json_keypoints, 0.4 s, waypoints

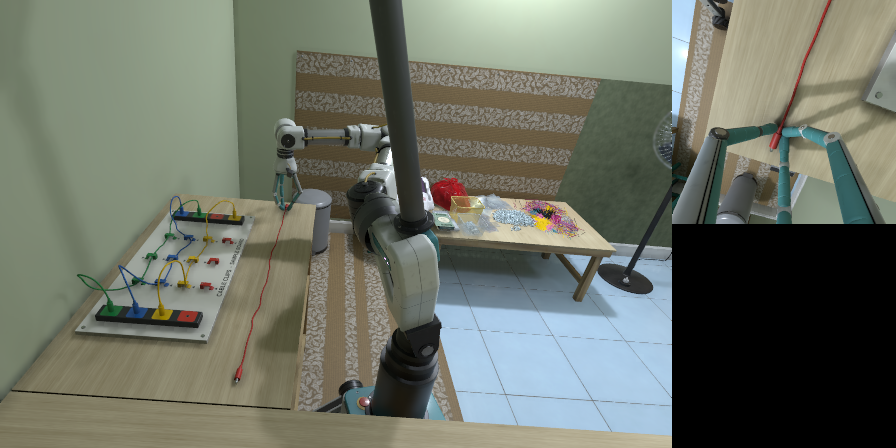R 273 -644 12, 0 1 -100, 91 -42 0, 7, tips 0 -18 199, 4 1 200, -6 4 200. Base. Camera 466 718 732, -25 -83 -49, -97 24 8
{"arm": {"points": [272.5, -644.8, 132.4, 260.7, -638.4, 12.4, 285.1, -649.9, 12.4], "thumb": [0.0, -18.0, 199.3], "index": [3.8, 1.4, 199.7], "middle": [-6.3, 4.4, 200.1]}, "base": [0.0, 0.0, 0.000]}

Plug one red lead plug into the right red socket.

{"arm": {"points": [272.3, -643.0, 130.6, 261.3, -638.1, 10.5, 284.3, -649.0, 10.6], "thumb": [0.0, -7.0, 195.4], "index": [-10.2, -5.6, 192.7], "middle": [7.7, -4.6, 193.1]}, "base": [0.0, 0.4, 0.000]}
